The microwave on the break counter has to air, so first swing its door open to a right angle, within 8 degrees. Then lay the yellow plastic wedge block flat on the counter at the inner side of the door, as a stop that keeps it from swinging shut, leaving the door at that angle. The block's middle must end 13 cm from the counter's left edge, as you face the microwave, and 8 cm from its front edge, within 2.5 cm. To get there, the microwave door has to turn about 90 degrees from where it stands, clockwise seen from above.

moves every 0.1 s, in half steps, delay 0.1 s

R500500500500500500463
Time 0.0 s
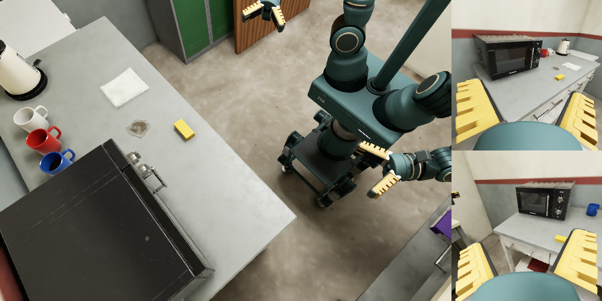C564 R522660442466513407406492533087e592590471 L580665314400509498499507600087e671594345

R491502485503500501500 L509500495501496497500
R477502463509498504500 L520500487502488492500
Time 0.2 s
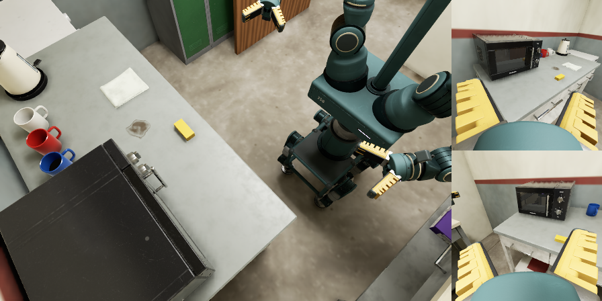C564 R522660442466514407406492533087e592590471 L580665314400509498498507600087e671594345

R462504439515498505500 L536500478503482486500
R449506421520498506500 L547500473504476483500
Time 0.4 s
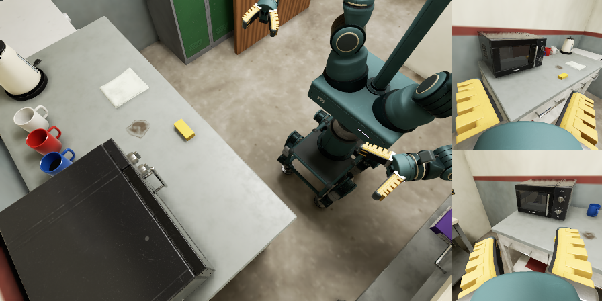C564 R519660437467517407406489531058e591590471 L583665312401513492493506600087e673594347

R444508412522500505500 L552500470505472481500
R442508409521502504500 L553502468506472480500
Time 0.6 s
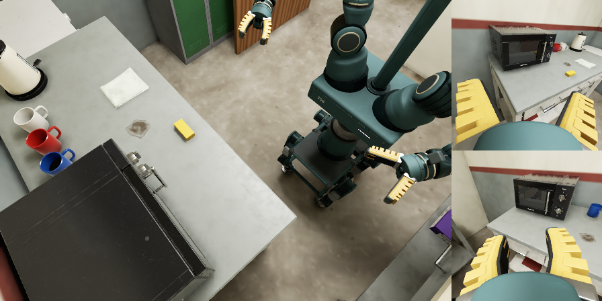C564 R513661428467524408406484530051e590590471 L588665309403519483484506599087e677593352

R441510407519504505500 L555502466509472480500
R441510407518506503500 L555500466509472480500
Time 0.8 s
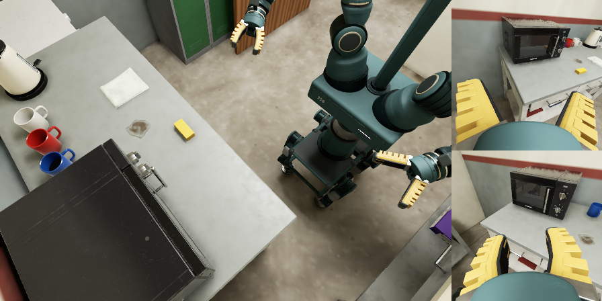C564 R507662418467530411406481529051e586590471 L594665305407527474474504596087e681592358

R442510409517508501500 L556500468511472479500
R441510407517510501500 L556500468512470481500
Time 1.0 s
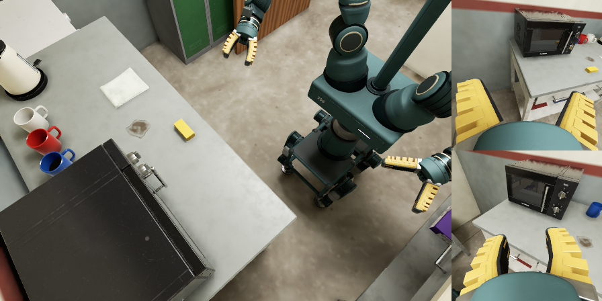C564 R500663408465535413407478529051e580591471 L600665302413535465464503593087e684592364

R441512407516512499500 L553500468512470481500
R439512408514516496500 L551500469511472484500
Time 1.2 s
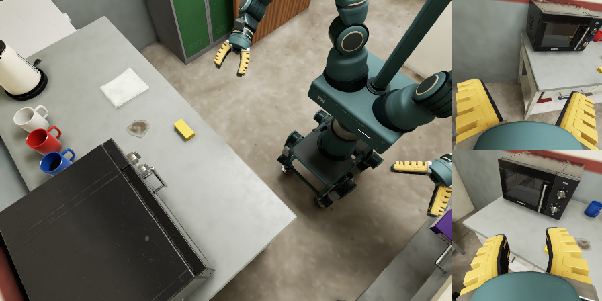C564 R494664398462541417408476531051e574593470 L606665298420542458454502589087e687592369

R437514409511518495500 L548500471512476485500
R438514407510518494500 L541502475510478487500
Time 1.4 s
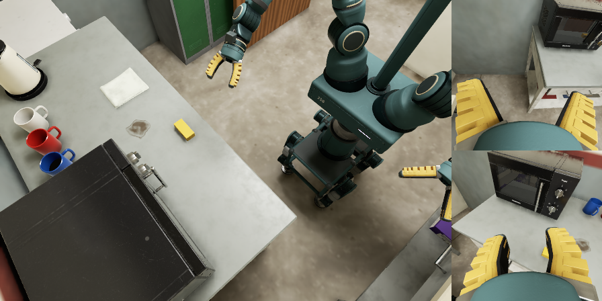C564 R487666388458545421409476535051e566595468 L612665295427549452446501584087e688592372

R439516408511520491500 L532500480510482489500
R436516408510522489500 L526500484507486493500
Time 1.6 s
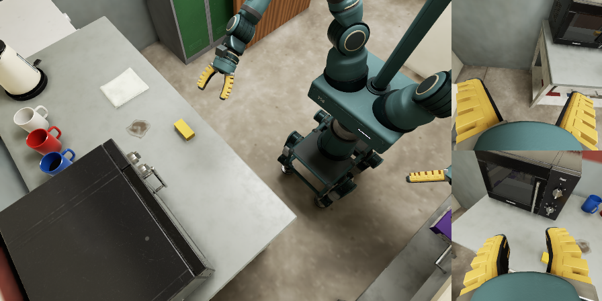C564 R481667378454549426411477540051e558598464 L616665293433554449440501580087e690592374

R437518412509524488500 L517500490504490495500
R438520414508526486500e432544431
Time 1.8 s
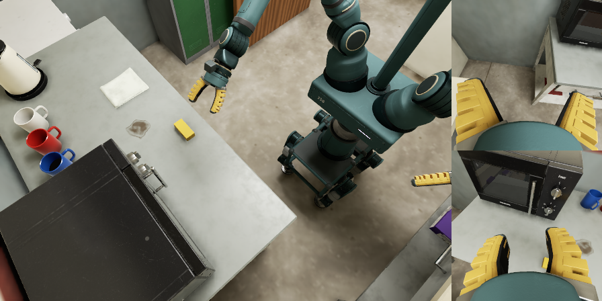C564 R474669368451554432414479546051e550602458 L618665291437557447436500577087e690592375

R434522412506528482500e435552420
R434524412505530481500
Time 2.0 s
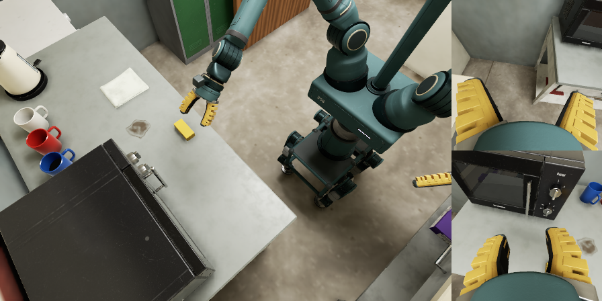C564 R468672359448559438417483554051e542607452 L619665291438557446435500576087e689592376

R438528418504530479500
R441528426501530478500
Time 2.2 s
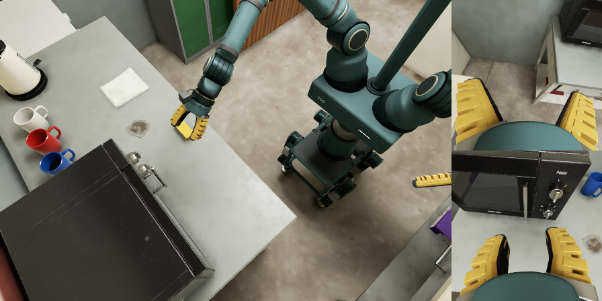C564 R461675349446564445423488562051e535614443 L619665291438557447435500576087e689592376

R445530433499528479500
R452532441498524482500
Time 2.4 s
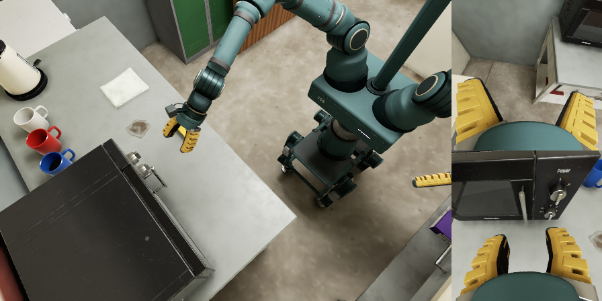C564 R453679340446569452430496572051e527625430 L619665291438557447435500576087e689592376

R456536447499516487500
R457538453
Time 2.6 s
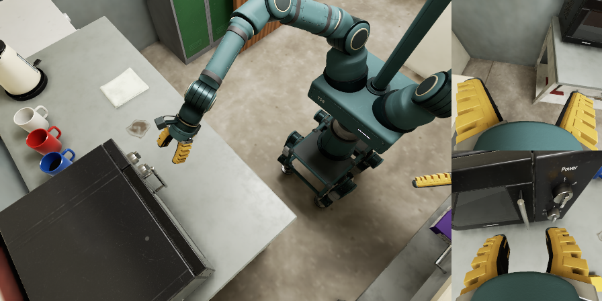C564 R449682334447572455435500576051e524633422 L619665291438557447435500576087e689592376

R459538460
R463536466
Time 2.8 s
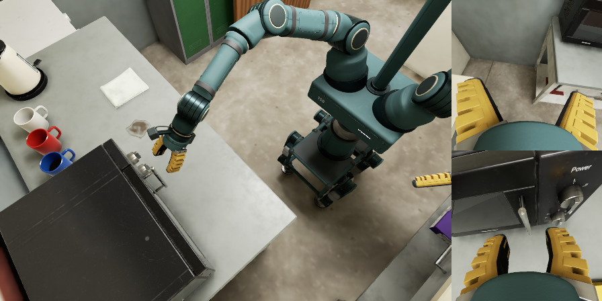C564 R445685330448573455435500576051e523637419 L619665291438557447435500576087e689592376

R471534471
R475530478
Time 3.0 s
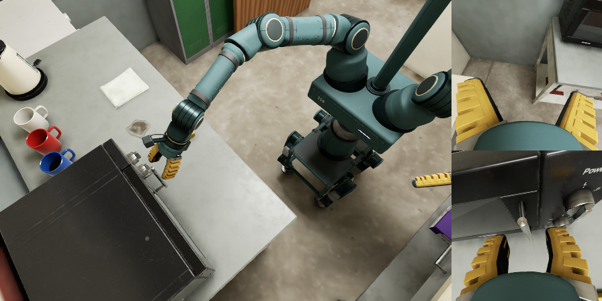C564 R442689327448572455435500576051e522644414 L619665291438557447435500576087e689592376

R481526484
R484520489
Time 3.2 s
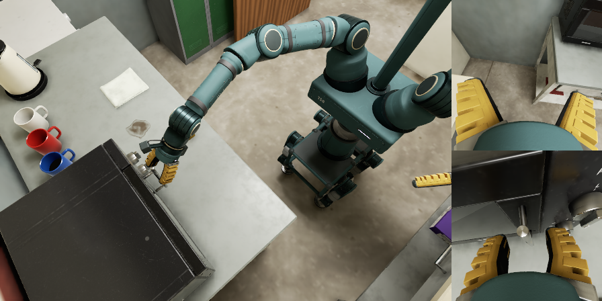C564 R439692325447572455435500576051e521650410 L619665291438557447435500576087e689592376

R490512492
hold
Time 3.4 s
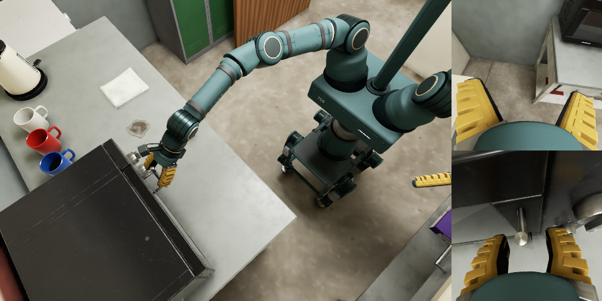C564 R438694324447572455435500576051e522654407 L619665291438557447435500576087e689592376

hold
R500500500
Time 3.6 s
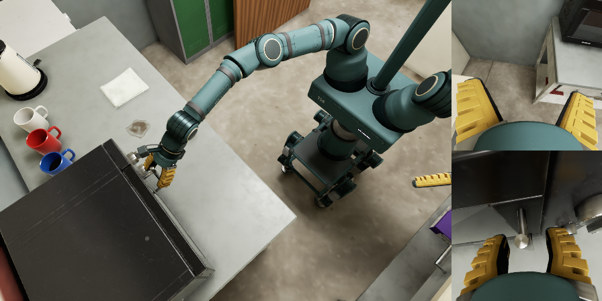C564 R437694323447572455435500576051e522655406 L619665291438557447435500576087e689592376

R500500500500500500460
R500500500500500500460
R500500500500500500460
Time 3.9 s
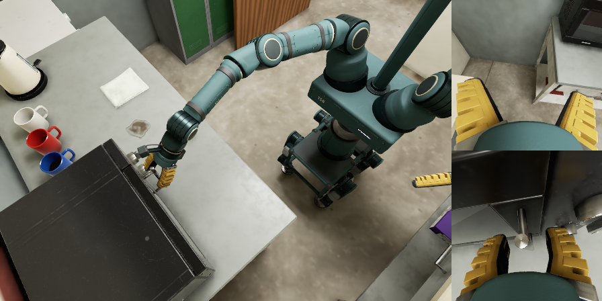C564 R438694323447572455435500576051e522655406 L619665291438557447435500576087e689592376

hold
hold
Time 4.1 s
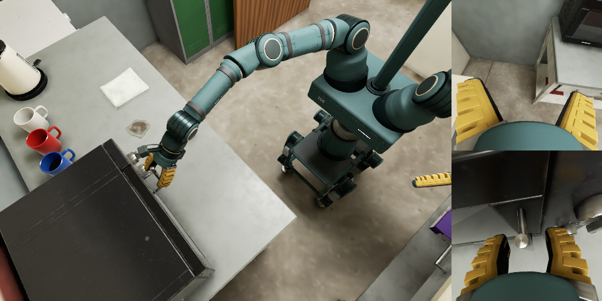C564 R438694323447572455435500576044e522655406 L619665291438557447435500576087e689592376

R500500500500500500467
hold
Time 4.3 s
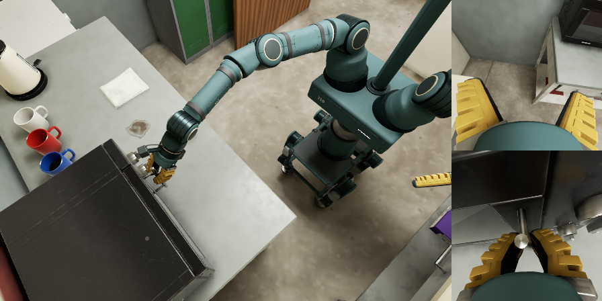C564 R437695323447572455436500576011e522655406 L619665291438557447435500576087e689592376

hold
hold
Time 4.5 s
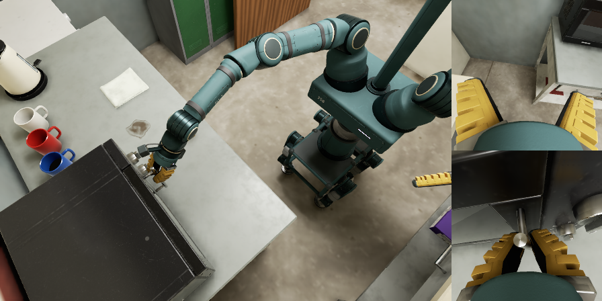C564 R438694324447572455436500576008e522655406 L619665291438557447435500576087e689592376

R506502501
R520502509500504500500
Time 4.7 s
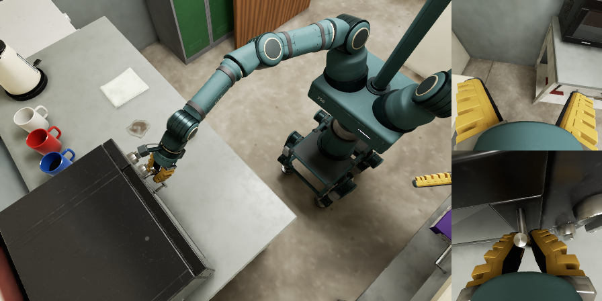C564 R438694324447572455436500576008e522655406 L619665291438557447435500576087e689592376

R538502519500508500500
R558502530500508500500
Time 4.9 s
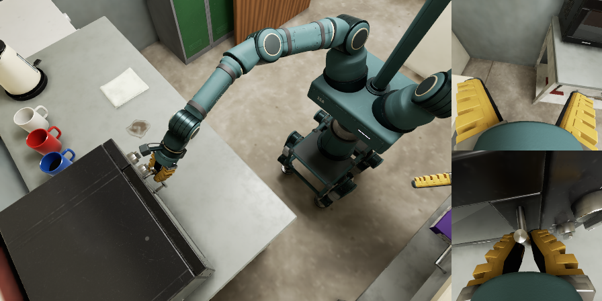C564 R439694325446571456437500578007e521652408 L618665291438557447435500576087e689592376

R578502534502510499500
R582500530502512499500
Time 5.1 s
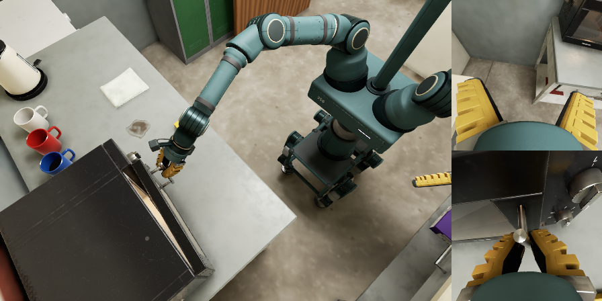C564 R446694329444571458440500580007e523643413 L619665291438557447435500576087e689592376

R594500527502514499500
R607500526500516500500
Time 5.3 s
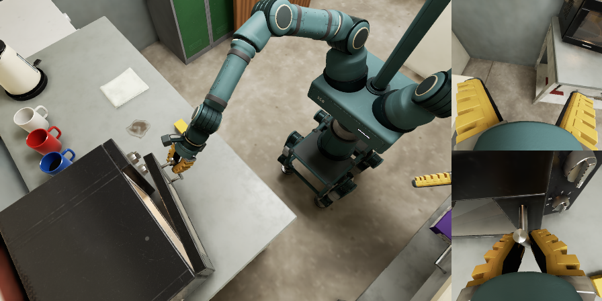C564 R454694332442572461444500583007e526633416 L618665291438557447435500576087e689592376

R616500518500516500500
R616500509500516500500
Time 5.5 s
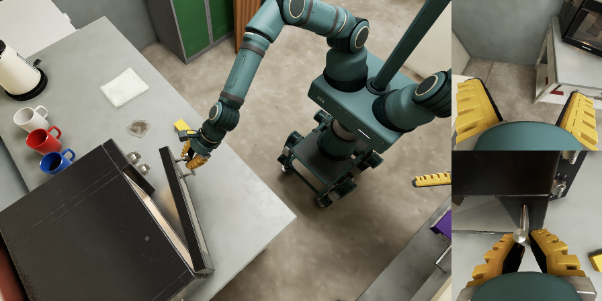C564 R469695336439572466452500587007e537620416 L619665291438557447435500576087e689592376

R615500500500516500500
R617500491502514499500
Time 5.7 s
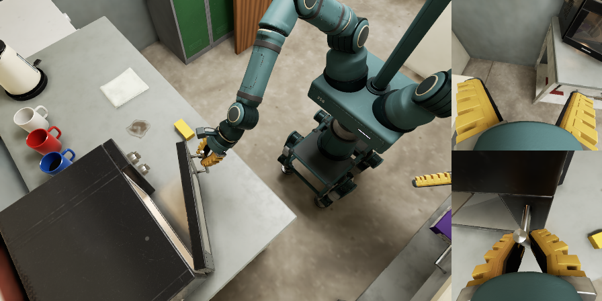C564 R477695337437572469456500590007e540617416 L619665291438557447435500576087e689592376

R615500481502514499500
R613500473500514500500
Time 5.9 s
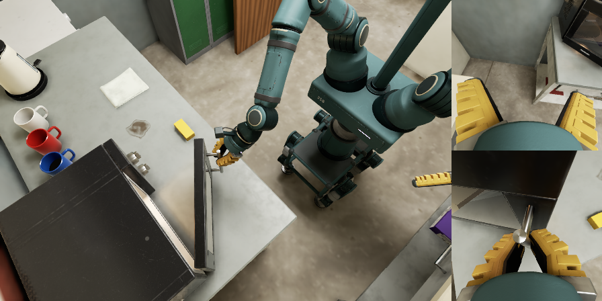C564 R490695337436572474462500592007e545613415 L619665291438557447435500576087e689592376

R611500462500514500500
R608500455500516500500
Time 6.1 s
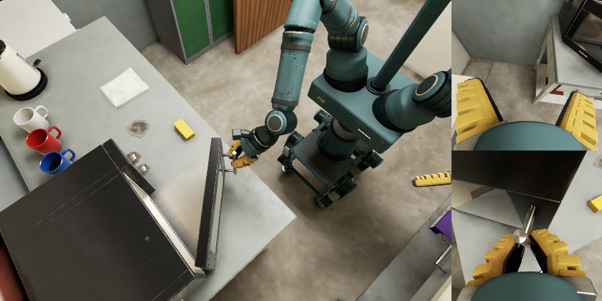C564 R501695335435572477468500595007e550610413 L619665291438557447435500576087e689592376

R605500445501516502500
R599500439499514503500
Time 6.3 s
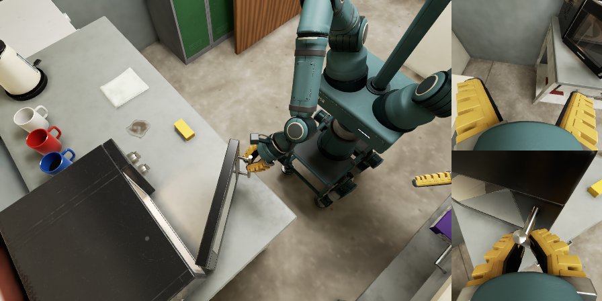C564 R513695331434573482474500597007e554610408 L619665291438557447435500576087e689592376

R595500430499514503500
R589500424501516502500
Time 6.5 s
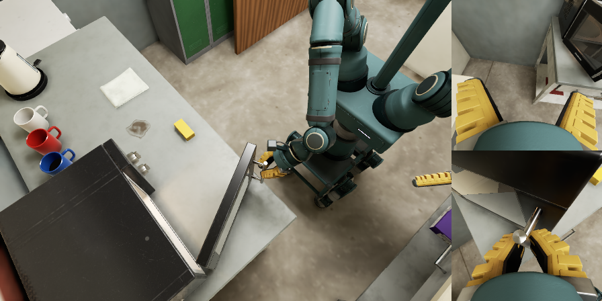C564 R524695325432572486480500598007e558611402 L619665291438557447435500576087e689592376

R578498421500514500500
R565500422500514500500
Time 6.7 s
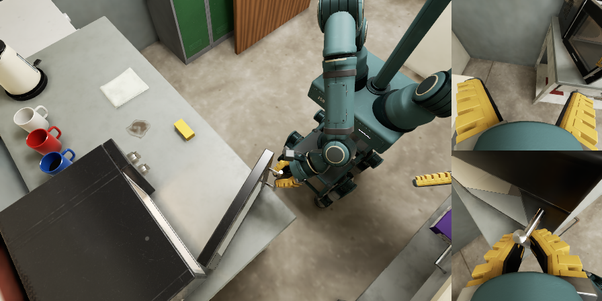C564 R534695318431572491487500599007e563613395 L619665291438557447435500576087e689592376

R552500428499512503500
R538500436499510503500
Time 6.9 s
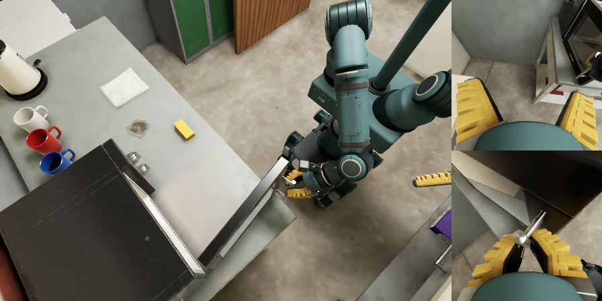C564 R543695309431572495493500600007e569619385 L619665291438557447435500576087e689592376

R528500445501508502500
R518500456501506502500
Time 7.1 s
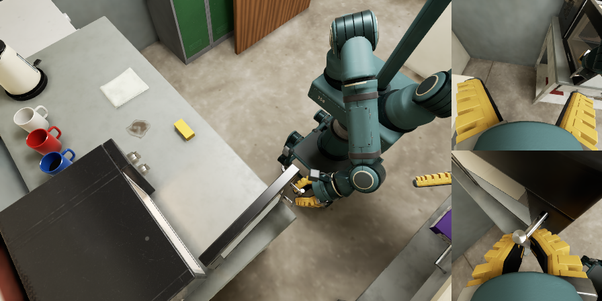C564 R546695304431572497496500600007e571621382 L619665291438557447435500576087e689592376

R506500471
R496500486
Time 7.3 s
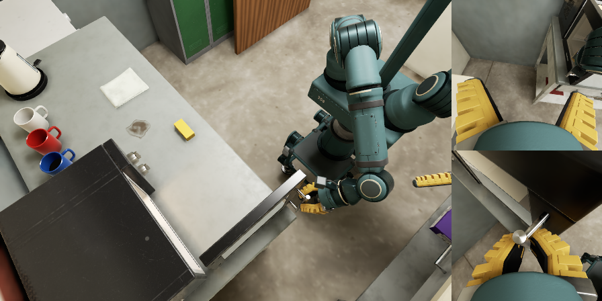C564 R549695301431572499498500600007e574625378 L619665291438557447435500576087e689592376

hold
hold
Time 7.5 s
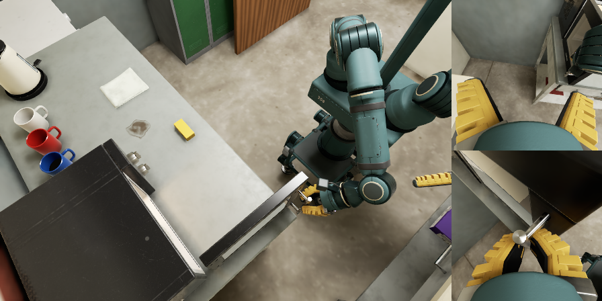C564 R549695300431572498498500600007e574626377 L619665291438557447435500576087e689592376

R499502498500500500500
hold
hold
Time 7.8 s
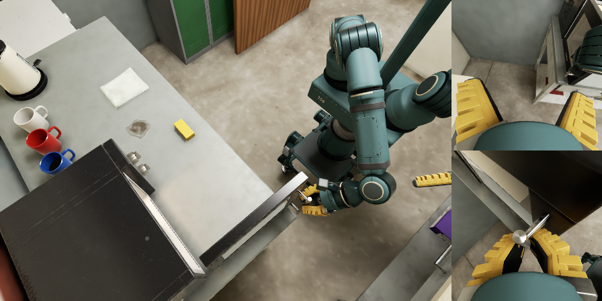C564 R549695300431572498498500600007e574625377 L619665291438557447435500576087e689592376

hold
R497502499500500500515
